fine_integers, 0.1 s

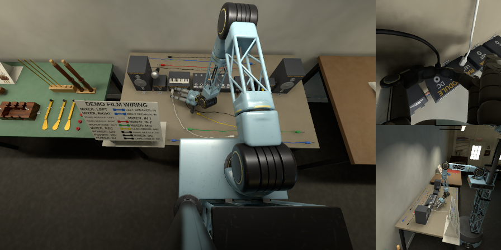R 639 220 30, 51 49 -71, 1 82 57, 5, tips 0 -16 157, 30 105 172, 0 12 159, -30 92 177. Base. Head 0 69. Camera -4 203 1113, 36 0 -93, 0 -100 0
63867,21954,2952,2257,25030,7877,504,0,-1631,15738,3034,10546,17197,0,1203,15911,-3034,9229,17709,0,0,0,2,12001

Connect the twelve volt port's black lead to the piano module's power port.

64024,21959,2948,2258,25030,7878,0,0,-817,15241,3034,10738,17102,0,-95,15106,-3034,9304,17709,2,-1,-1,4,11980
